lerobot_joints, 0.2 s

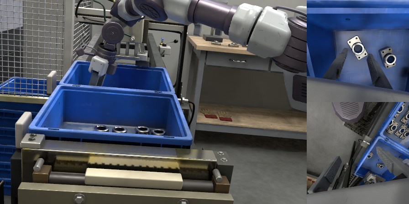R joints 136 0 -101 86 -84 47 173, 445 29 1147, 0 0 -100, 0 100 0, 104. L joints 105 21 -127 58 -63 14 -17, 697 283 903, 24 12 -96, 53 -85 3, 55. Torso joints 668. Camera -247 997 1238, 65 -70 -28, -71 -70 10
{"right_j1.pos": 136.2, "right_j2.pos": 0.3, "right_j3.pos": -101.0, "right_j4.pos": 85.5, "right_j5.pos": -83.9, "right_j6.pos": 46.6, "right_j7.pos": 173.2, "right_grip.pos": 100, "left_j1.pos": 105.4, "left_j2.pos": 20.6, "left_j3.pos": -126.8, "left_j4.pos": 58.0, "left_j5.pos": -63.2, "left_j6.pos": 14.3, "left_j7.pos": -17.4, "left_grip.pos": 53, "t1.pos": 668.5}

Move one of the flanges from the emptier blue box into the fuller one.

{"right_j1.pos": 136.2, "right_j2.pos": 0.3, "right_j3.pos": -101.0, "right_j4.pos": 85.4, "right_j5.pos": -83.9, "right_j6.pos": 46.6, "right_j7.pos": 173.1, "right_grip.pos": 100, "left_j1.pos": 104.0, "left_j2.pos": 20.2, "left_j3.pos": -127.2, "left_j4.pos": 56.2, "left_j5.pos": -62.1, "left_j6.pos": 14.3, "left_j7.pos": -18.2, "left_grip.pos": 53, "t1.pos": 668.4}
